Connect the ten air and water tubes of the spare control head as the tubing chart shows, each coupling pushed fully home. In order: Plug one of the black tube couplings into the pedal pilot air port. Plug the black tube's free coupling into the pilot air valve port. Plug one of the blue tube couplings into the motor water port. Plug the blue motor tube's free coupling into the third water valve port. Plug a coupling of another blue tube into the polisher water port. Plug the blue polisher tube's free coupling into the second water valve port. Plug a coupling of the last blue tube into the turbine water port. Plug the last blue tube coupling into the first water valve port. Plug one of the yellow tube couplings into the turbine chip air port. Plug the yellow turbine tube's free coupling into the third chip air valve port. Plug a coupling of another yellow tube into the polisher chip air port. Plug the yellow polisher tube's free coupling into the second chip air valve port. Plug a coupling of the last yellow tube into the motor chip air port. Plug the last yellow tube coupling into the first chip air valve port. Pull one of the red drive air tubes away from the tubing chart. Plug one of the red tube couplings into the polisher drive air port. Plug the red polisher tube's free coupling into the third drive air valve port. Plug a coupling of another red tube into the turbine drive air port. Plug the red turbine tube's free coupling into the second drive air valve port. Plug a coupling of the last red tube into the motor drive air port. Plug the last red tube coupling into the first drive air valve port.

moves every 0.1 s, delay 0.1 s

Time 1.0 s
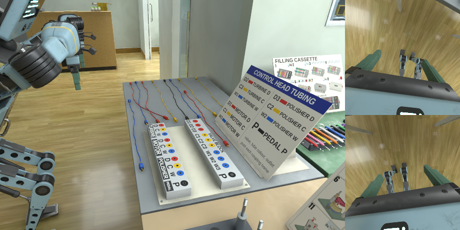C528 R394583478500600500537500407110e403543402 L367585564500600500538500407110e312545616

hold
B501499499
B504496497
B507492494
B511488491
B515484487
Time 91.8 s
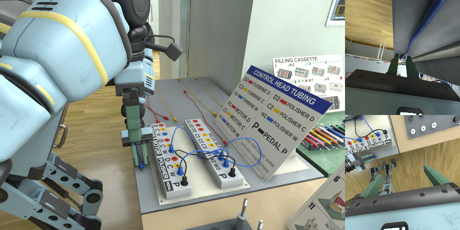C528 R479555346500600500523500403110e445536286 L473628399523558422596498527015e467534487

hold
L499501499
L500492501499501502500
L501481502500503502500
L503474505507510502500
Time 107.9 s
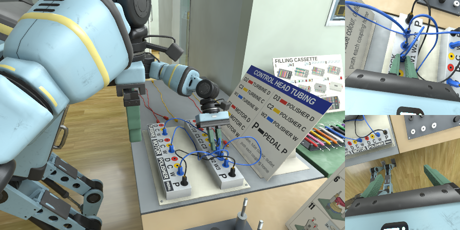C528 R479555346500600500523500403110e445537286 L539618409515581443403500475014e466563480

hold
L500500500500500500500
hold
hold
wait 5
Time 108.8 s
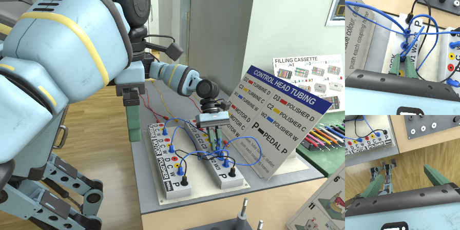C528 R479555346500600500523500403110e445537286 L539618409515581443403500475014e466563480

L500500500500500500510
L500500500500500500509
hold
hold
L499498502
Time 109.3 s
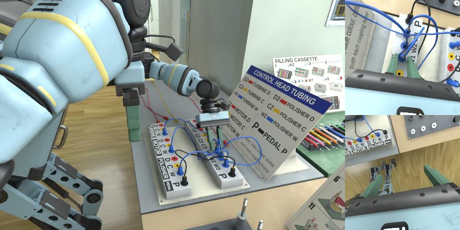C528 R479555346500600500523500403110e445537286 L539618409515581443403500475023e466563480

L498488507499500500500
L496477513500498500500
L495469518504491501500
L494464519508482503500
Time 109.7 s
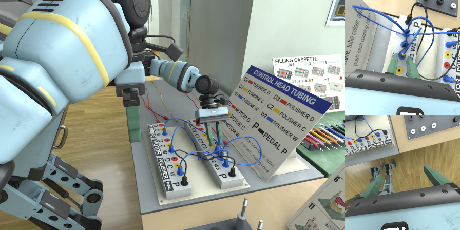C528 R479555346500600500523500403110e445537286 L538613412515581443403500474023e466560486

L494461517511475506500e502452514
L493461516513471508500
L491464518513469510500
L489472523512469511500
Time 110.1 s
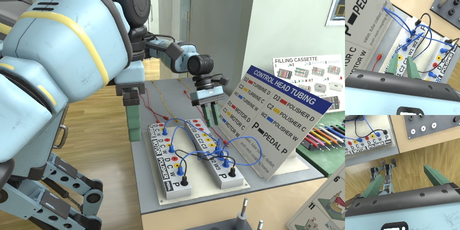C528 R479555346500600500523500403110e445536286 L536597419525589463417500444023e467542494

L487480528511469512500
L485489532509469513500e497479498
L484497533507468515500
L484501532506468515500
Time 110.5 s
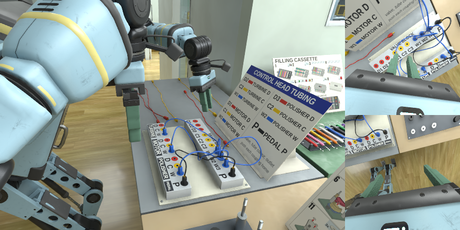C528 R479555346500600500523500403110e445536286 L530588431520597489451500413023e466530492

L484505532504469516500
L485506532502469516500
L485507531500469516500e501506511
L485506530499469516500e498505516
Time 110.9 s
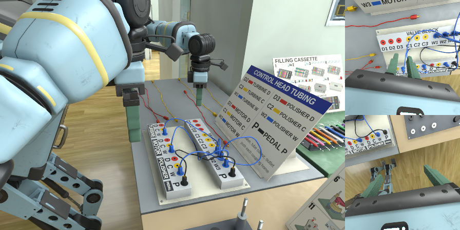C528 R479555346500600500523500403110e445536286 L524589445500600499496499400023e465530495

L485507530497470516500e497508522
L485507530495469515500e496511529
L485507530493469514500e492509536
L485507531492469513500
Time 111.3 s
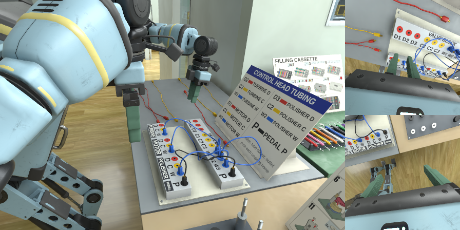C528 R479555346500600500523500403110e445537286 L517592458479597490541500409023e464533504

L484508531490469513500
L484507531489469511500
L484508532487469509500
L484509532486469508500e465512554
